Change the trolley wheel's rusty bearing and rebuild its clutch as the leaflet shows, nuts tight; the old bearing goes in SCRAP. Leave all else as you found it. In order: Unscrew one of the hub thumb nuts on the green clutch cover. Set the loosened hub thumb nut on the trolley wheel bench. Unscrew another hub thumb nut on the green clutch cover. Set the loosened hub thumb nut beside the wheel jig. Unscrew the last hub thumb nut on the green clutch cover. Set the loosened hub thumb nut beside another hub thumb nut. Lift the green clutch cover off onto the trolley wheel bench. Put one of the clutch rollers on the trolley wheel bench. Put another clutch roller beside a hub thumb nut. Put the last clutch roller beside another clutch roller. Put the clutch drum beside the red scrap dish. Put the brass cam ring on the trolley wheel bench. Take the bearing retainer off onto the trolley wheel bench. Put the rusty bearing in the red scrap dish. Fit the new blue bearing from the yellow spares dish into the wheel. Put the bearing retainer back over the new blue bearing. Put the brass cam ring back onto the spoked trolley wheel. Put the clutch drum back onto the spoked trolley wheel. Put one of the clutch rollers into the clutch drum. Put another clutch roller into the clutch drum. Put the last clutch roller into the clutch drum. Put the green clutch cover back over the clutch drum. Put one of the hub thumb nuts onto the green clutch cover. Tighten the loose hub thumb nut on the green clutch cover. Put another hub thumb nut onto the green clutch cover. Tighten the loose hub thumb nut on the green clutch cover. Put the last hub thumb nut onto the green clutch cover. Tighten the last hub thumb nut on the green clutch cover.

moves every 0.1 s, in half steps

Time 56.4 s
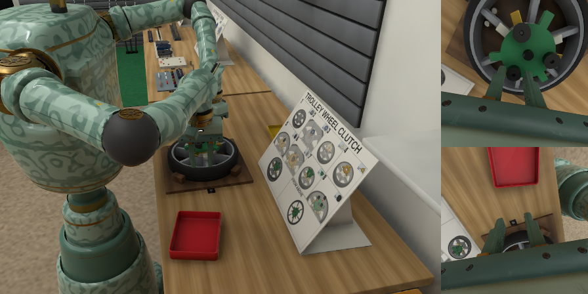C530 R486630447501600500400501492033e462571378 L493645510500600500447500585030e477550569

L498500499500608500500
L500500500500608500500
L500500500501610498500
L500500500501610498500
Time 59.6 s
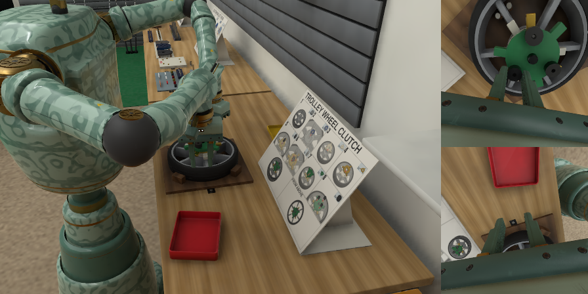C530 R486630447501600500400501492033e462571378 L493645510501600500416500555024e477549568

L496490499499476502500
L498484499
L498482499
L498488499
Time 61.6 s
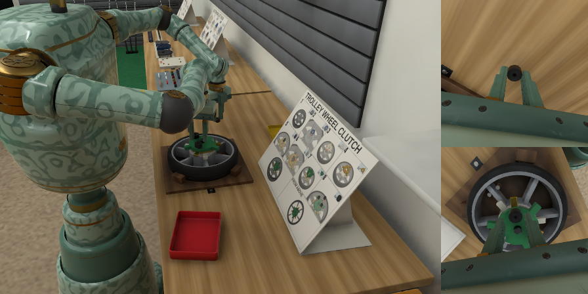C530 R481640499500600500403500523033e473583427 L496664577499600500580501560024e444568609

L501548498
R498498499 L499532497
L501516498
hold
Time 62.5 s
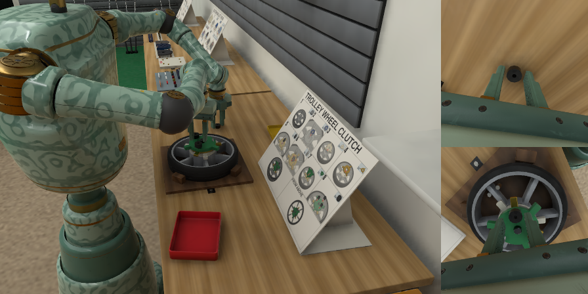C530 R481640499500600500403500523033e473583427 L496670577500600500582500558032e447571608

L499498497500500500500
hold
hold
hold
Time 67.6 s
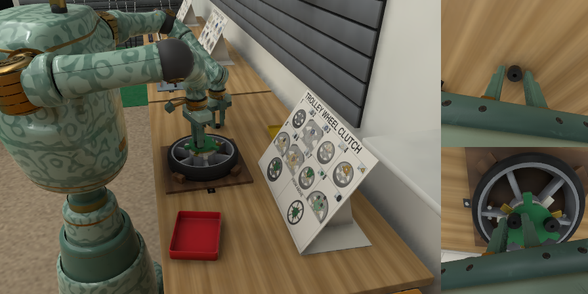C530 R481645499500600500441500580033e474556436 L496670576500600500582500558032e447571608

R500496500500494500500
R500498500500550500500
R500500500500590500500
R498500499500608500500
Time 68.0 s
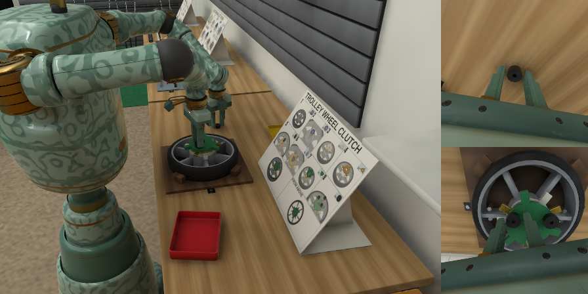C530 R481644500500600500464500593030e474556435 L496670576500600500582500558032e447571608

R499500497500612500500
R501500498500612500500e503516493
R500500500499610502500
R500498500499610502500
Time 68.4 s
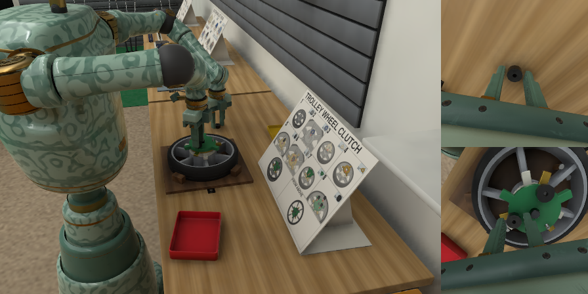C530 R481644500500600500544500590030e474559434 L496670576500600500582500558032e447571608

R498500499500610500500
R498500499498610499500
R498500499498610499500
R498500499500610500500
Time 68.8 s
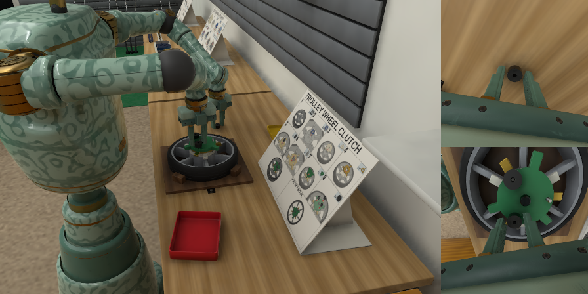C530 R481644499500600500592500538030e475562433 L496670576500600500582500558032e447571608

R500498500500610500500
R500498500500612500500
R500500500500612500500
R498500499499610502500
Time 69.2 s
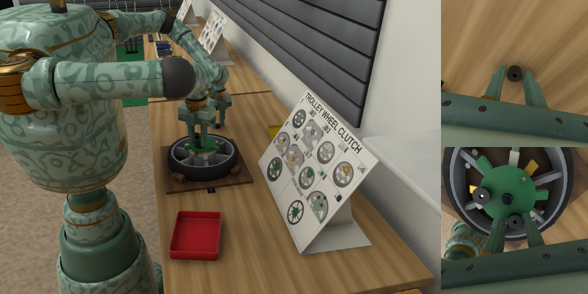C530 R481644500500600500586500449030e475565431 L496670576500600500582500558032e447571608

R498500499499610502500e501526492
R498500499498610499500
R501500498498610499500
R501498498500610500500
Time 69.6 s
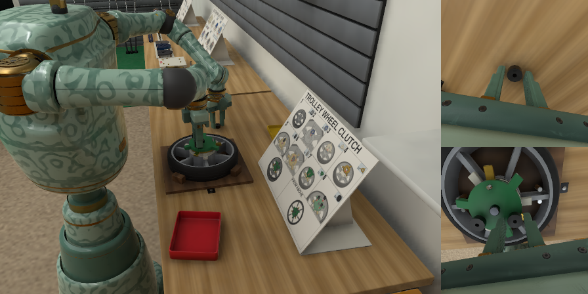C530 R481644500500600500521500402030e475570430 L496670576500600500582500558032e447571608

R498500499500608500500
R498500499498608499500
R498500499497610501500
R500500500499610502500
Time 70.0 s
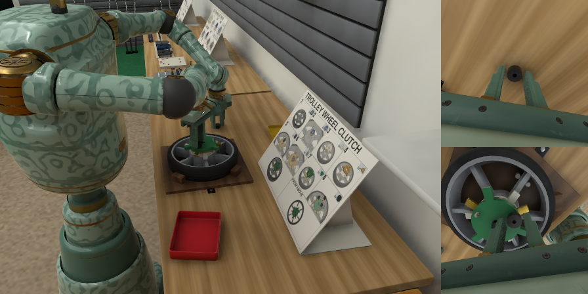C530 R481644499500600500443500418030e474575428 L496670576500600500582500558032e447571608

R498500499500610500500
R498500499498610499500
R498500499498602499470
R500500500500568500500
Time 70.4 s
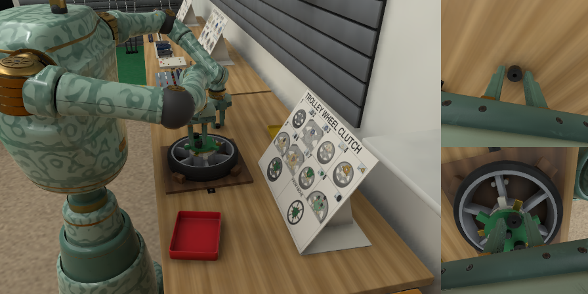C530 R481644500500600500401500484028e474581428 L496670576500600500582500558032e447571608

R500500500500530500500
R498500499500510500500
hold
hold
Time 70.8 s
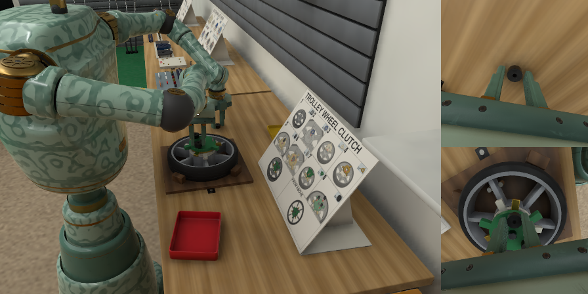C530 R481644500500600500400500498024e473582428 L496670576500600500582500558032e447571608

hold
hold
R498500499500452500500
R498498499500406500500
R498498499500388500500
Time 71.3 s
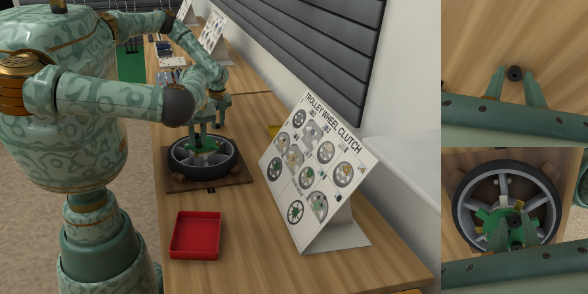C530 R481644500500600500410500455024e474579428 L496670576500600500582500558032e447571608

R498498499500388500500
R500498500500388500500
R500498500500388500500
R500498500502388501500e501482503
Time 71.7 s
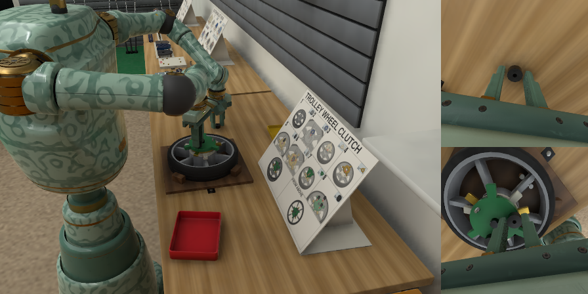C530 R481644499500600500473499404024e475573429 L496670576500600500582500558032e447571608

R500498500503388499500
R500498500503388499500
R500498500503388499500
R499498502503388499500
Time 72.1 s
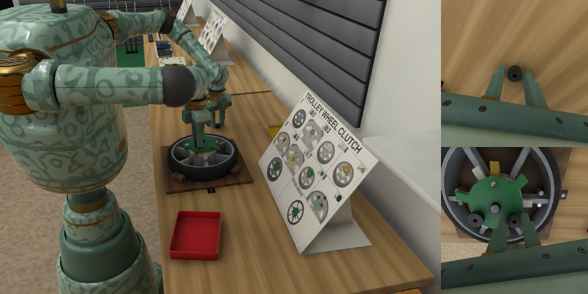C530 R481644499500600499553500415024e475568430 L496670576500600500582500558032e447571608

R499498502503388499500
R499498502503388499500
R499498502502388501500
R499498502502388501500
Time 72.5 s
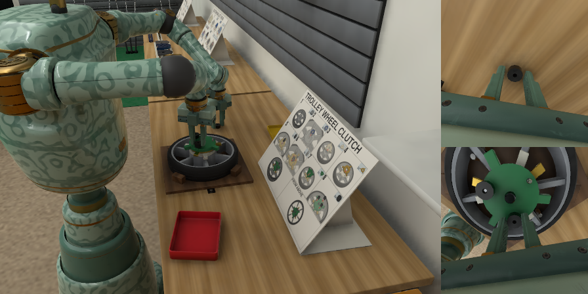C530 R481644499500600499598500483024e475564432 L496670576500600500582500558032e447571608

R499498502502388501500
R499498502502388501500
R499498502502386501500
R499498502502388501500
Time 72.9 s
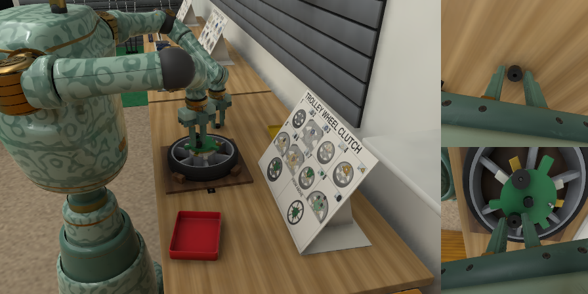C530 R481644499500600500579501562024e474560433 L496670576500600500582500558032e447571608

R499496502503388499500
R499496502503388499500
R499496502503388499500
R499496502503388499500
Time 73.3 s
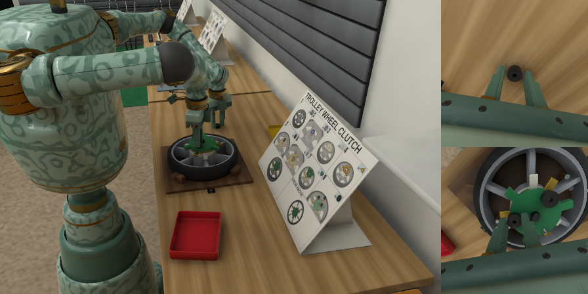C530 R481644499500600499507501600024e474558435 L496670576500600500582500558032e447571608

R499496502503388499500
R499496502503388499500
R499496502503398499510
R499496502503440499506
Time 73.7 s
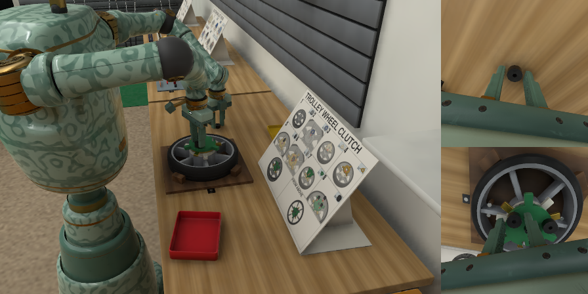C530 R481644499500600500436500577034e474556436 L496670576500600500582500558032e447571608

R497498501502494501500
R498500499500550500500
R501500498500590500500
R500500500500608500500e503514493
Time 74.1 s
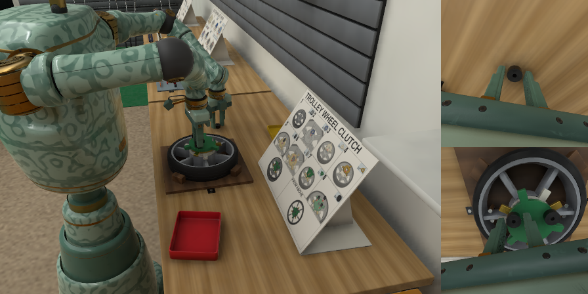C530 R481644500500600500474500597030e474556435 L496670576500600500582500558032e447571608

R498500499499610502500
R499500497499610502500
R501498498500610500500
R500498500500610500500
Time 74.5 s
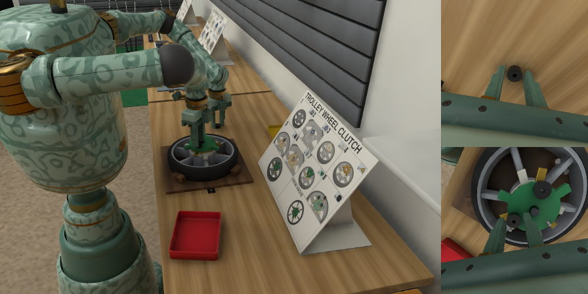C530 R481644499500600500553500585030e474559434 L496670576500600500582500558032e447571608

R498500499499612502500
R498500499497610501500
R500500500498610499500
R500500500500610500500
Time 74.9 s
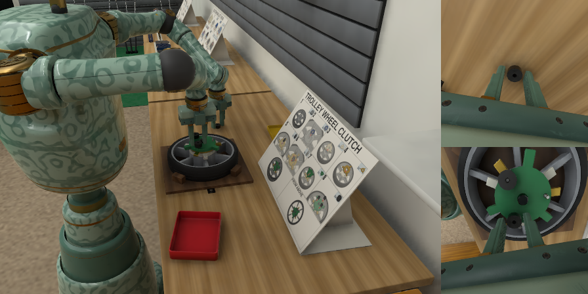C530 R481644499500600500598500518030e475561433 L496670576500600500582500558032e447571608

R498500499500610500500
R498500499500610500500
R498500499500610500500e501522492
R498500499498610499500
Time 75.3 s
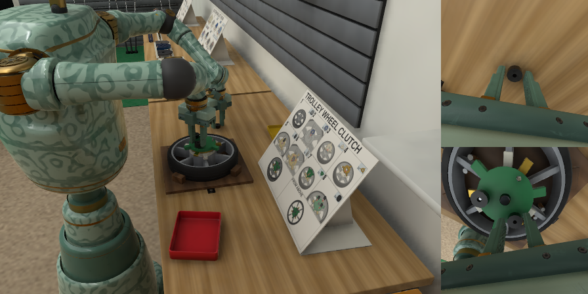C530 R481644500500600500580500440030e475565431 L496670576500600500582500558032e447571608

R500498500498610499500
R500500500500608500500
R500500500500610500500
R498500499499610502500
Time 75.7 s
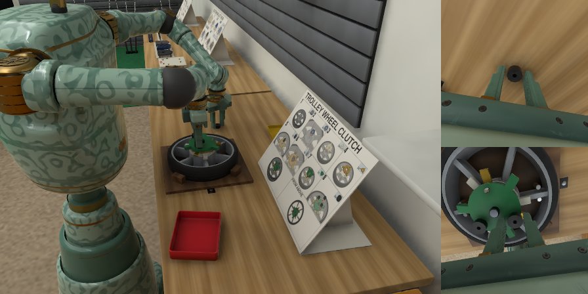C530 R481644500500600500511500401030e475569430 L496670576500600500582500558032e447571608

R499498497499610502500
R498500499498610499500
R498500499498610499500
R500500500500610500500
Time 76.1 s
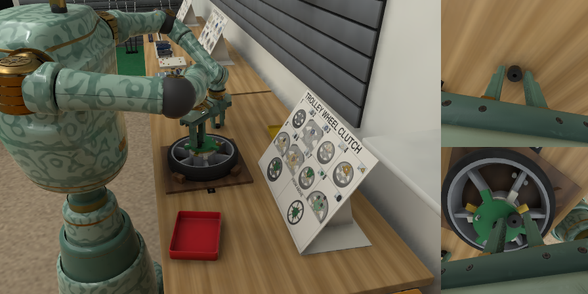C530 R480644499500600500443500418030e474574429 L496670576500600500582500558032e447571608

R500500500500610500500
R500500500498610499500
R498500499497602501470
R498500499500568500500
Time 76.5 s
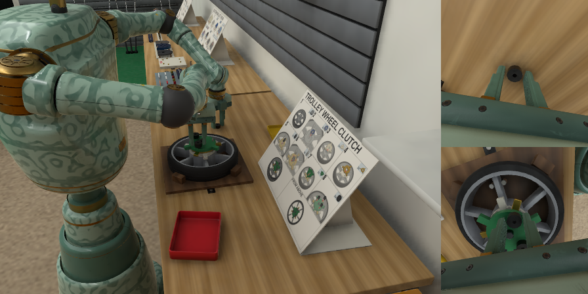C530 R481644500500600500400500491023e474579428 L496670576500600500582500558032e447571608

R501500498500530500500
R498500499500508500500
hold
hold
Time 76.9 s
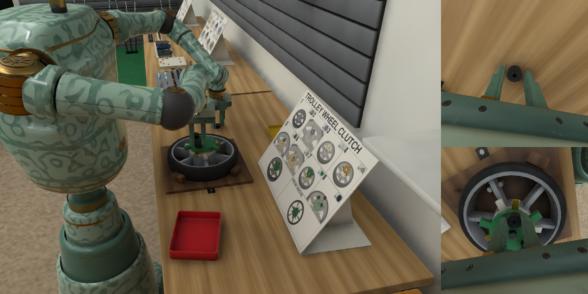C530 R481644500500600500400500498023e473581428 L496670576500600500582500558032e447571608

hold
hold
R498500499500454500500
R498498499500408500500e504484501
R498498499500390500500
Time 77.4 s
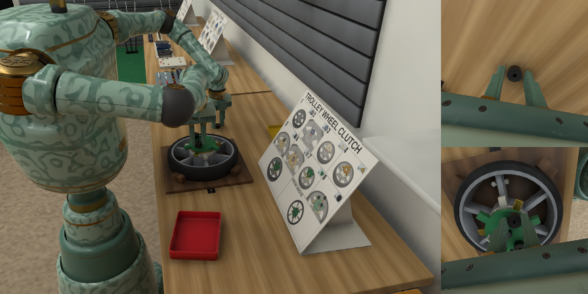C530 R481644500500600500406500465023e474579428 L496670576500600500582500558032e447571608

R500498500500388500500
R500498500502386501500
R500498500503388499500
R500498500501388498500
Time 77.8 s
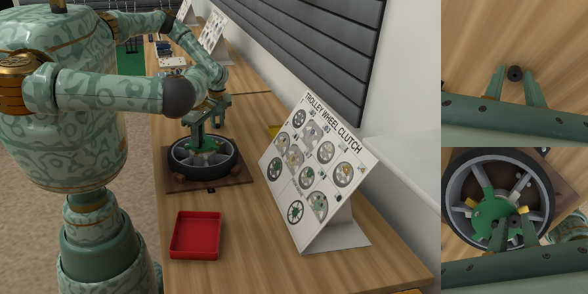C530 R481644499499600500463500407023e475573429 L496670576500600500582500558032e447571608

R500498500501388498500
R500498500501388498500
R500498500503388499500
R499498502503388499500
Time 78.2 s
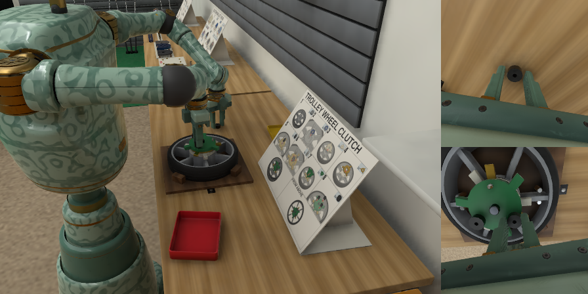C530 R481644499500600499544500410022e475568430 L496670576500600500582500558032e447571608

R499498502503388499500
R499498502503388499500
R499498502503388499500
R499498502503388499500
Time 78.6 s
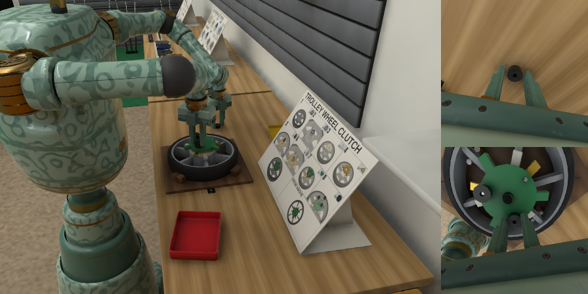C530 R481644499500600500596500473022e475563432 L496670576500600500582500558032e447571608

R499498502502388501500
R499498502502388501500
R499498502502388501500
R499496502503388499500
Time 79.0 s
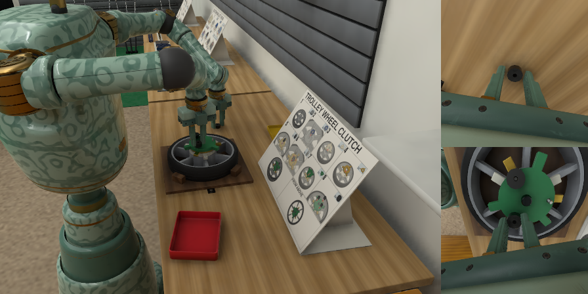C530 R481644499500600500585500553022e474560433 L496670576500600500582500558032e447571608

R499496502503388499500
R499496502501388498500
R499496502501388498500
R499496502503388499500
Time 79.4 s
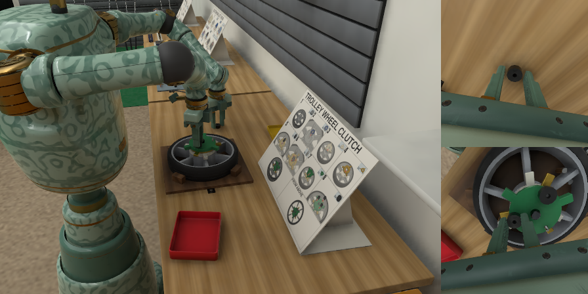C530 R481644499500600499518501598022e474557435 L496670576500600500582500558032e447571608

R499496502503388499500
R499496502503386499500
R499496502503396499510
R499496502503440499508
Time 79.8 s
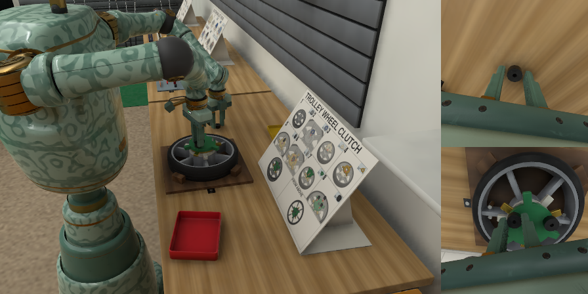C530 R481644499500600500441500580033e474555436 L496670576500600500582500558032e447571608

R498498499500492500500
R498500499500546500500
R500500500500584500500
R500500500500600500500
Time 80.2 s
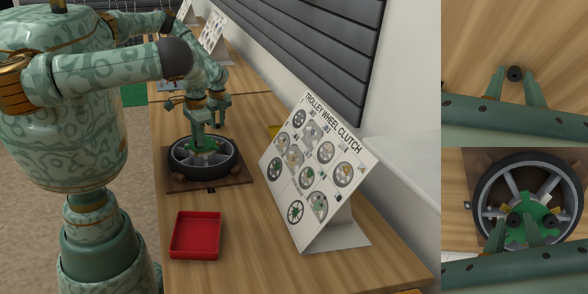C530 R481644500500600500461500592030e474555436 L496670576500600500582500558032e447571608

R498500499499604502500e503516493
R498500499499602502500
R501500498500602500500
R501498498500602500500
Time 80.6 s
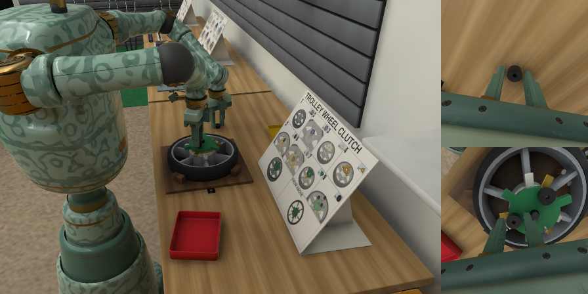C530 R481644499500600500536500593030e474558434 L496670576500600500582500558032e447571608

R498498499500602500500
R498500499500600500500
R498500499499602502500
R500500500499602502500
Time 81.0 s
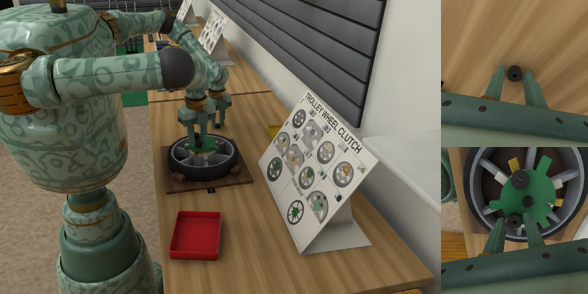C530 R480644499500600500590500543030e474560433 L496670576500600500582500558032e447571608

R500500500498602499500
R498500499498602499500
R498498499500602500500
R500498500500600500500
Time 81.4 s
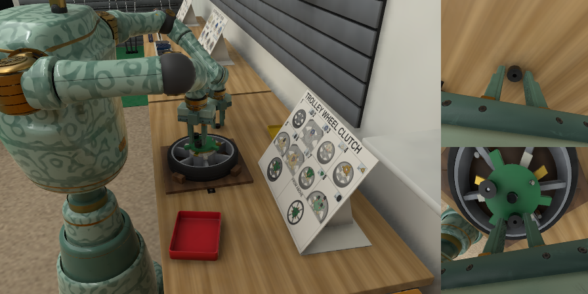C530 R480644500500600500595500468030e475563432 L496670576500600500582500558032e447571608

R500500500500600500500
R498500499500602500500
R498500499498596499470
R498500499499564502500
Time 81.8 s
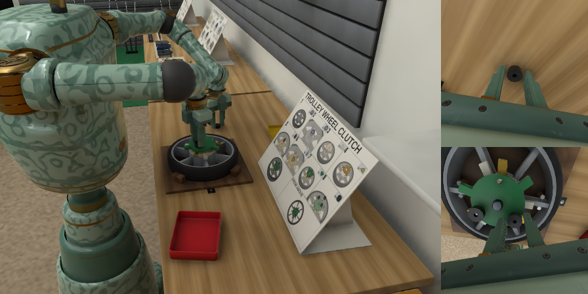C530 R481644499500600500549500413023e475566431 L496670576500600500582500558032e447571608

R500500500500520500500
R500500500500464500500
R500498500500420500500
R499498502500400500500
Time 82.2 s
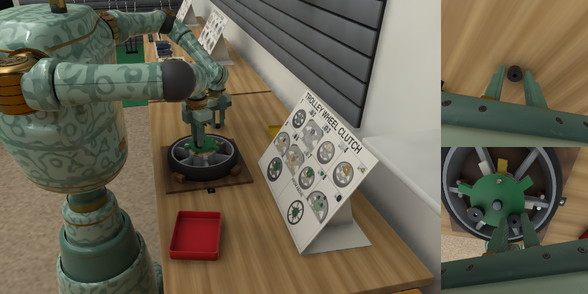C530 R481644499500600500564500423023e475565431 L496670576500600500582500558032e447571608

R499498502503394499500
R499498502503394499500
R499498502501396498500e499490502
R499498502500396500500
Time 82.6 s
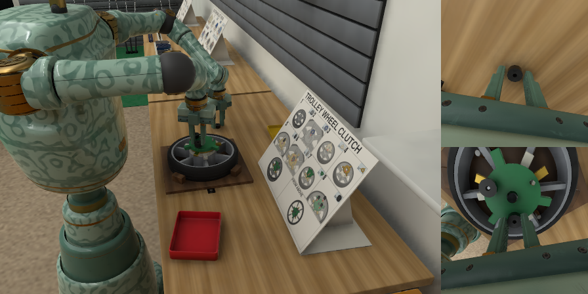C530 R481644499500600500599500490022e475562432 L496670576500600500582500558032e447571608

R499498502502396501500
R499496502503396499500
R499496502503396499500
R499496502502396501500
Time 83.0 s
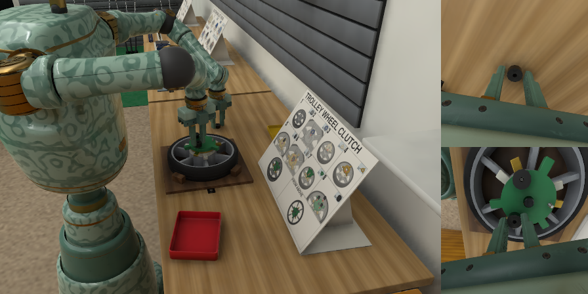C530 R481644499500600500578500562022e474559433 L496670576500600500582500558032e447571608

R499496502501394498500
R499496502501396498500
R499496502503396499500
R499496502503396499500
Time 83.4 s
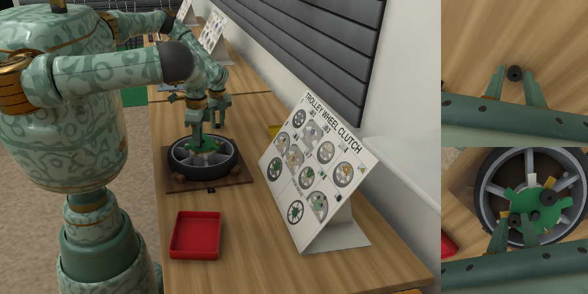C530 R481644499500600500511500599022e474557435 L496670576500600500582500558032e447571608

R499494502502396501500
R499494502502396501500
R499494502503402499500
R499490502503438499500
